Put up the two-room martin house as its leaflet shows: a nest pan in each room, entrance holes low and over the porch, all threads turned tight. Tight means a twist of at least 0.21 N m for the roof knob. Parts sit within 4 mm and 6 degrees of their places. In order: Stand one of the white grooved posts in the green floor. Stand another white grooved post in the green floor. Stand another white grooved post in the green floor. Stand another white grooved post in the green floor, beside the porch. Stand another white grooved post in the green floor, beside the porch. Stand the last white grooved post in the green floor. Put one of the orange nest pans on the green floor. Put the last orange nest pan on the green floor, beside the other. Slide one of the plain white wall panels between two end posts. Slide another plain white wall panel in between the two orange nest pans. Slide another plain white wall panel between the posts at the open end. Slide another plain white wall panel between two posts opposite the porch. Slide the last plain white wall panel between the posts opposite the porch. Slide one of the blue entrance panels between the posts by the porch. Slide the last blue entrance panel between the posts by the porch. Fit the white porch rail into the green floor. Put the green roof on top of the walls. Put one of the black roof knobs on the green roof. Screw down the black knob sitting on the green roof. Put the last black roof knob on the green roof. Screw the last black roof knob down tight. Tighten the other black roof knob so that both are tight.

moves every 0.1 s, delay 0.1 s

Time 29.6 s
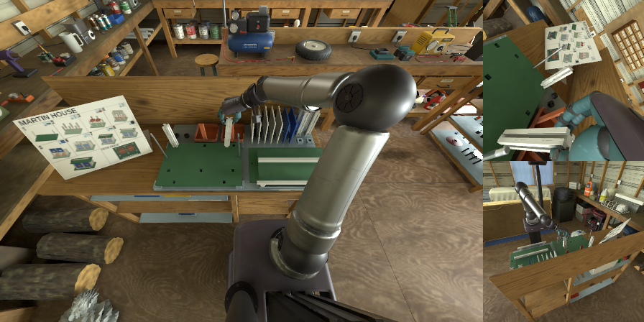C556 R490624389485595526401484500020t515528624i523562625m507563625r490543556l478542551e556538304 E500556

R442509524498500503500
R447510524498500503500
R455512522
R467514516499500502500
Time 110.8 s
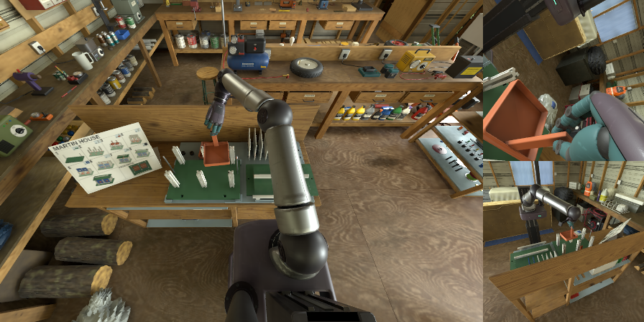C556 R473639386457590493503494400002t514538624i524554625m509556626r491541558l482534561e531578340 E500556

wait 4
R502499498
hold
hold
R501499498
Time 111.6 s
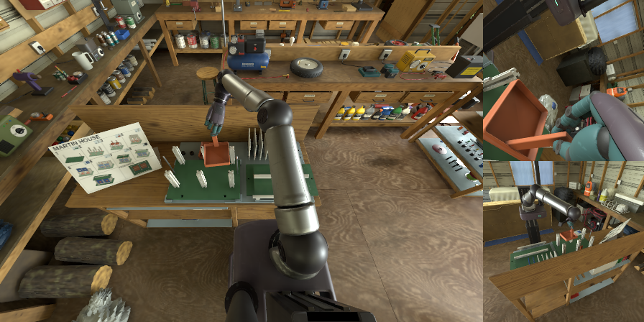C556 R473639386457590493503494400002t514538624i524554625m509556626r491541558l482534561e531578340 E500556

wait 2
R502501499498502500500
R502504499495505500500
R503506500493507501500
R503509500493508501500
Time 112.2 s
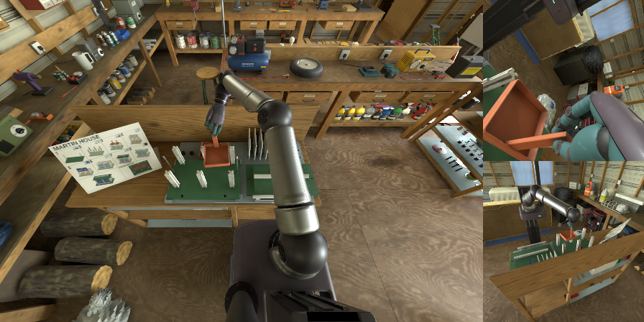C556 R473640386457590492499490400002t514538624i524554625m509556626r491541558l482534561e531579341 E500556

R502518500494506501500
R502531499496505501500
R501544499
R502552498
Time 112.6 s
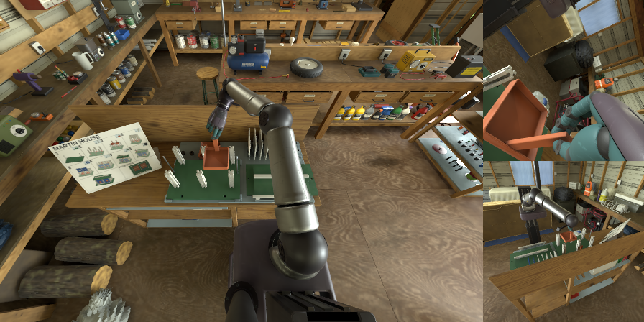C556 R474646386456589489493484402002t514538624i524554625m509556626r491541558l482534561e532583343 E500556

R502557498
R502558498e492532508
R501553499
R501545498
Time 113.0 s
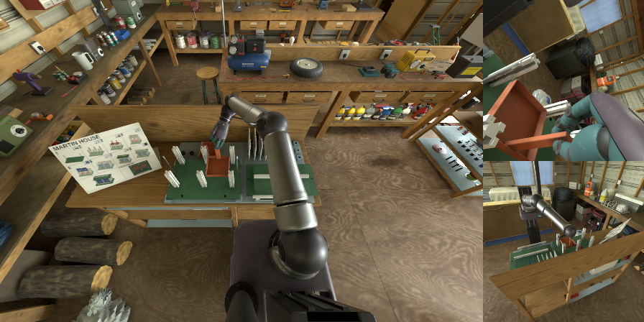C556 R474668386455589489492483402002t514538624i524554625m509556626r491541558l482534561e532593346 E500556

R501534498
R502524498
R502518499
R501514499
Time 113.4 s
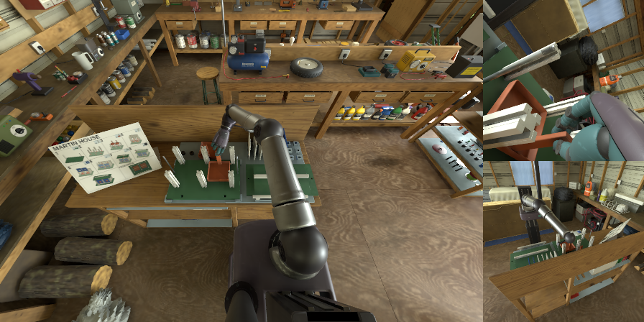C556 R474680386455589489492483402002t514538624i524554625m509556626r491541558l482534561e530601347 E500556

R501509499
hold
hold
R501500498
hold
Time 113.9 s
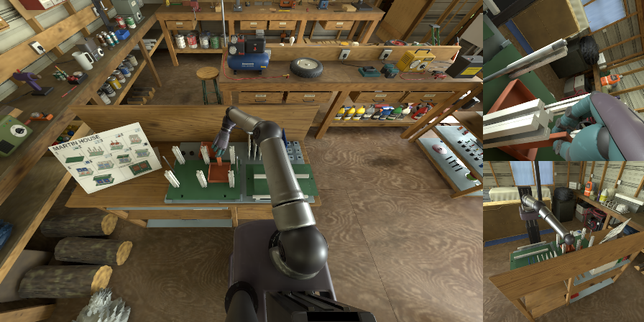C556 R474683386455589489492484402002t514538624i524554625m509556626r491541558l482534561e530604347 E500556

Rt503525489i497490496m497487494l500500501
Rt501509497i499496499m499495498
Rt500499500i500501500m500501500l501500500
Rt500497500i500503500m500503500l501500499
Rt500495500i500505500m500505500
Rt501490500i500511500m499510499r500499504l499502499
Rt501492500i500509500m498507499l499502500
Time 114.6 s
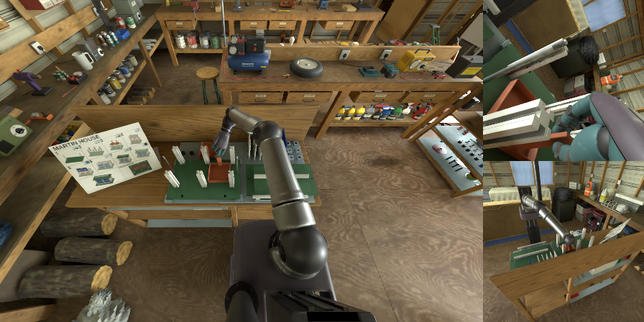C556 R474683386455589489492484402007t514535624i524556626m509559626r491541558l482534561e530604348 E500556

Rt501496501l499503498
Rm499500500r500500502l499503499
Rt500501500i499500500r499500502
hold
Rr500500502l500501500
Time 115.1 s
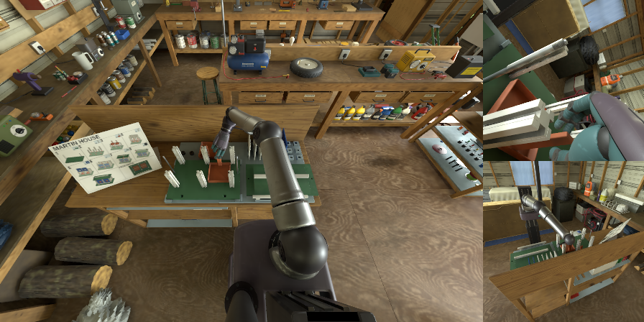C556 R474683386455589489492484402023t515528625i524566626m507566625r490540563l479538560e530604347 E500556

Rr500500502
Rr500500502
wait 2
Rt500505500i500495500m499495500
hold
Ri500494500m500495500
Rt500504500i500494500m500495500
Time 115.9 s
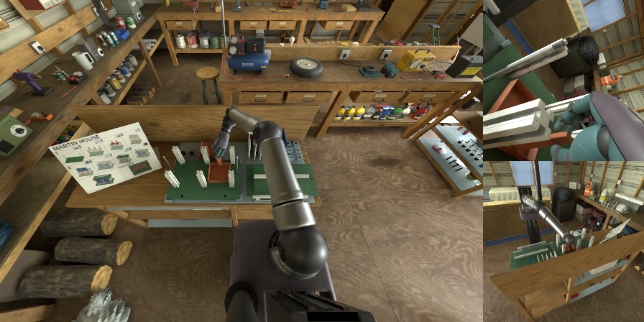C556 R474683386455589489492484402015t515532624i523562626m506562625r490540566l479539560e530604347 E500556

Rt500504500i500494500m500495500
Rt500504500i500494500m500495500
Ri500494500m500499500
Rt501507498i499496498m500496498
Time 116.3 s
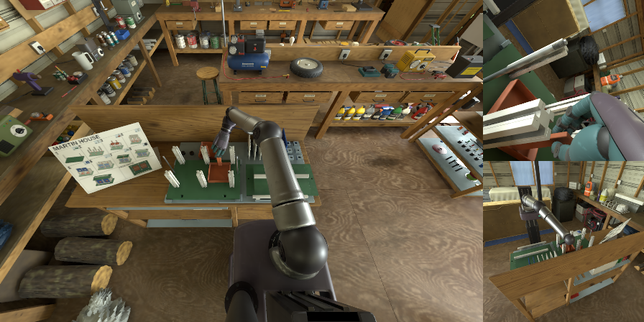C556 R474683386455589489492484402006t515535625i524555626m506558626r490540566l479539560e530604347 E500556

Rt503522491i498490495m499490494r500500498l500501498
Rt505534483i496485492m499484491r500500497l501500497
Rt505536480i496482491m499482490r500500497l501500497
R500499498t505535481i496481490r500500497l501501497
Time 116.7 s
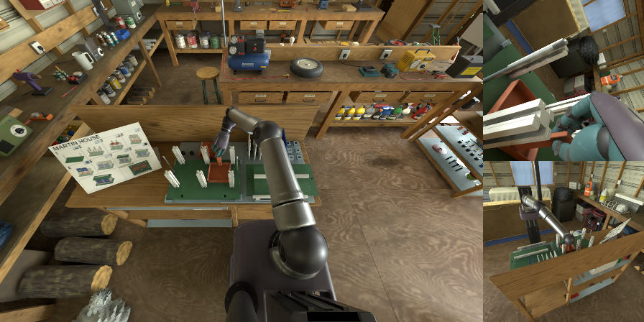C556 R474683386455589489492484402003t515538624i524554625m506556625r490540564l478539558e530604347 E500556

Ri498479490m498482490r500500497l501501497
R499499498t505533482i498477489m501483491r500500497
R499499498r500501497l500500498
hold
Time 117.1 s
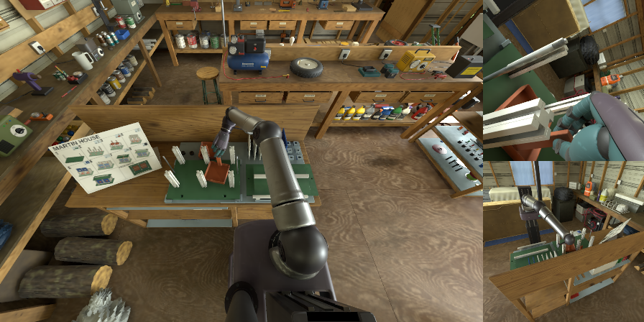C556 R473683386455589489492484402001t516539623i523556626m505556625r490540560l479540554e530604347 E500556

Rt503534482i495479490r500501498l500500498
hold
hold
Rt501518493i498489496m498491496
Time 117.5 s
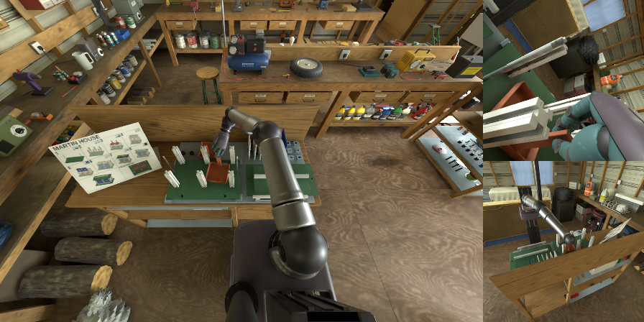C556 R473683386455589489492484402002t516539624i524555626m508556625r490541557l479540552e529604347 E500556

Rt501500500i501500500m500499500r500500501l500500501
Rt500498500i500502500m500502500
Rt500497500i500504500m501504500
Rt499491500i500511500m500510500r500500502l500500502
Rt499490500i499510500m499509500r500498503l500499504
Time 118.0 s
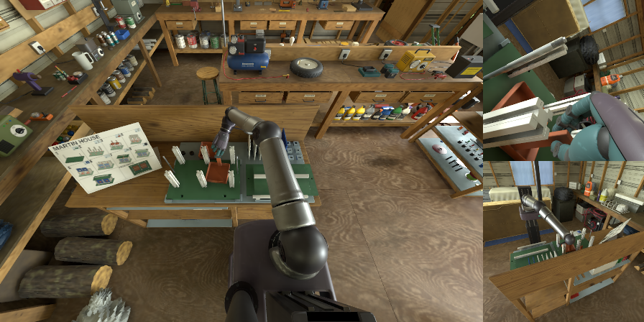C556 R473683386455589489492484402009t516535624i525559626m508559625r490541558l479540553e529604347 E500556

Rt499494500i499506499m498505500r500498503
Ri499501499r500499503l500500504
Rl501500502
Rr500500502l501500502
Rr500500502
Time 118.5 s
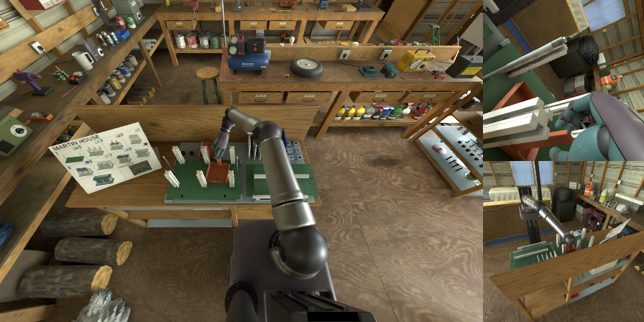C556 R473683386455589489492484402024t515527624i523566625m506566625r491539564l479539559e529604347 E500556

Rl500500501
Rr500501501
Rr499501501
Rt500504500i500496500m500495500r499501501
hold
Rm500495500r500500501
Rt500503500i500496500m500495499
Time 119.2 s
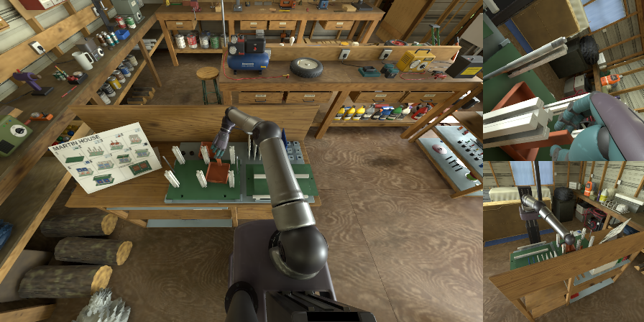C556 R473683386455589489492484402017t515531624i523563625m506562625r490540566l479539559e529604347 E500556

Rt500503501m500495500
Rt500503500i500496500m500495500
Rt500504500i500496500m500495500
Rt500505500i500496500m500495500
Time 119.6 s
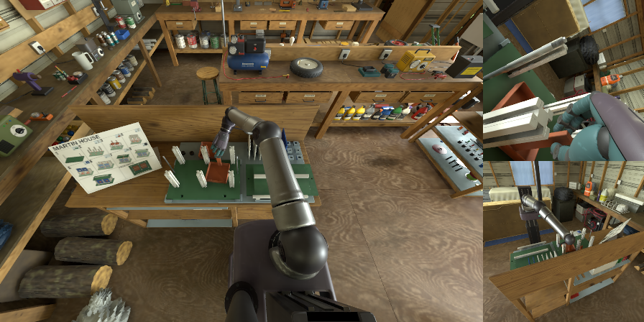C556 R473683386455589489492484402009t515534624i524559625m506556626r490540566l479539560e529604347 E500556

Rt499500500i500496500m500499500
Ri500496500m500500499
Ri500495500
Rt501511497i499498499m499494498r500500499
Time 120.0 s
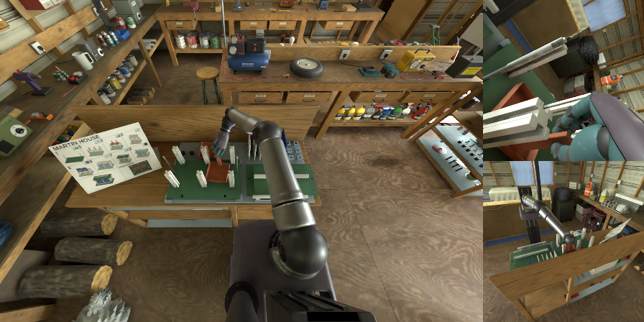C556 R473683386455589489492484402007t515533625i524554626m507556626r490540566l479539560e529604347 E500556

Rt503526491i498492496m499488495r500500497l500500498
Rt505538482i496485492m498483491l501500497
R501499499500498500500t505538480i496482491m498481489r500500497
R501499499500494500500i496481491m497480488r500500497l501501497
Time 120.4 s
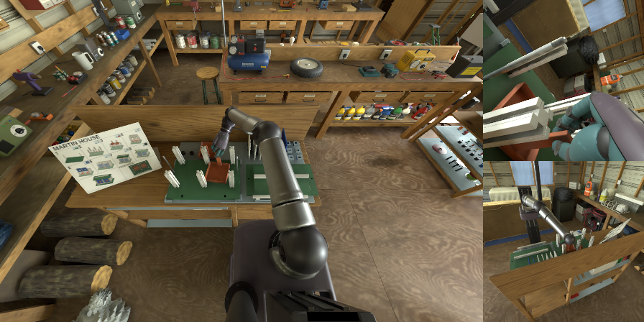C556 R473683386455589489492484402002t515537624i522554625m508554626r490540563l479539557e529604347 E500556

R501499500500490500500r500500497
R500499500500489500500r500500497l500500498
R501499500500491499500m498479488r500501497l500500498
R501499498500494500500
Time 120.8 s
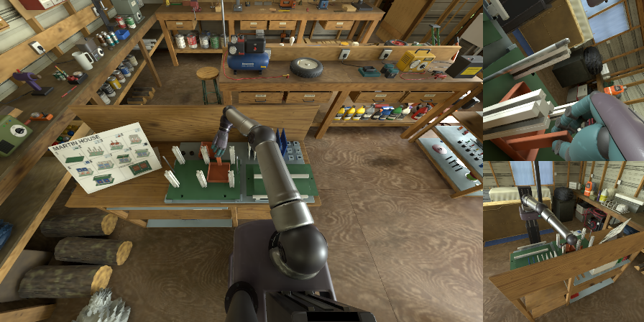C556 R473683386457589484502484401002t515537624i525554625m506554626r490540560l479540554e526609347 E500556

Ri494482491r500501498l500501498
R501499498
hold
Rr500501499l500501499
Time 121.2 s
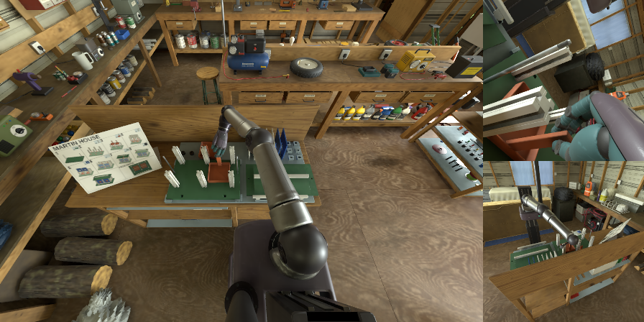C556 R473683386457589482506483402001t515537624i525554625m506554626r490541558l478541552e523612347 E500556

hold
Rt502520492i497491496m499489494
Rt501500500i500499500m500499500r500499501l500499501
Rt500498500i500502500m500502500
Rt500497500i500504500m500504500
Rt500492499i501511500m500511499r500500502l500500502
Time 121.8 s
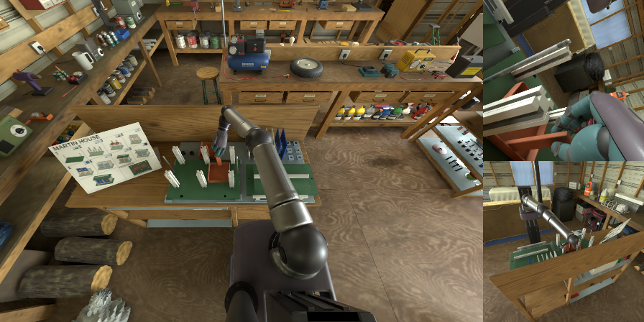C556 R473683386457589483506484402004t515535625i525554625m506555626r490541557l478541552e523612347 E500556

Rt500490499i499511500m500511499r500500504l500500503
Rt500495500i499507500m500507500r500499504l500500503
Rm500501500r500498503l500500503
Ri499500500r500499503
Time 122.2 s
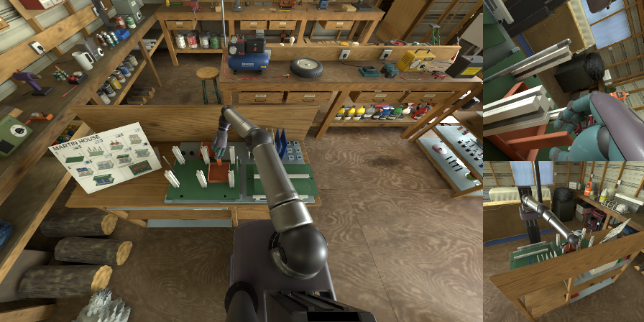C556 R473683386457589482506483402025t515526624i525566625m506567625r490540561l478540555e523612347 E500556

Rt500501500r500501504l501499503
hold
Rl501499502
hold
